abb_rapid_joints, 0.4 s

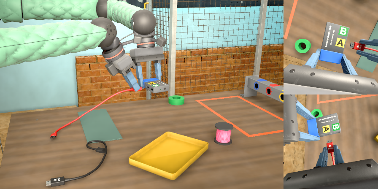R joints 84 29 -86 98 -108 63 -156, 861 55 106, 34 36 -87, 73 -69 0, 19. L joints 89 39 -91 93 86 -74 10, 886 143 98, 17 -16 -97, -69 -72 0, 60. Torso joints 640. Camera 1228 -875 403, -33 89 -31, 94 34 0
T_ROB_R: MoveAbsJ [83.5,29.0,-86.2,97.6,-108.2,63.5,-155.5], vmax, fine, tool0;
T_ROB_R: g_MoveTo 18.7;
T_ROB_L: MoveAbsJ [88.6,39.3,-91.1,93.0,85.6,-74.2,10.5], vmax, fine, tool0;
T_ROB_L: g_MoveTo 59.6;
Set_torso [640.0];

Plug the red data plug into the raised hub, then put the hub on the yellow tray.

T_ROB_R: MoveAbsJ [83.6,28.1,-86.2,96.5,-108.2,63.4,-155.7], vmax, fine, tool0;
T_ROB_R: g_MoveTo 1.0;
T_ROB_L: MoveAbsJ [88.5,39.3,-91.1,93.1,85.5,-74.1,10.6], vmax, fine, tool0;
T_ROB_L: g_MoveTo 49.8;
